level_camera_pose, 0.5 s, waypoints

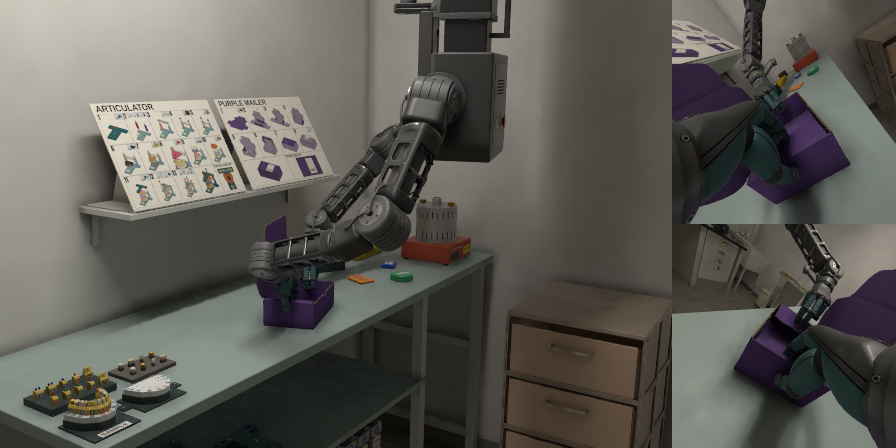R -71 625 2115, -5 98 -21, -25 -22 -94, 3, tips 18 42 121, 25 59 125, 9 60 125, -10 43 55. L -122 601 1919, 7 95 30, -23 31 -92, 44, tips 15 -16 124, 23 -74 125, 7 -77 126, -10 -40 66. Base. Camera 671, 0 20 98, 100 0 0
R482656779495598479475478406003t500500500i500500500m500500500r500500500 L469650730507595530477531408044t500500500i500500500m500500500r500500500 B500500500

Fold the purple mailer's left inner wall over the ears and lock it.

R483660778496598480475479405000t502526487i496482493m497482492r500499501 L470656729499600502476501403021t500491499i500503499m500505499r500500497
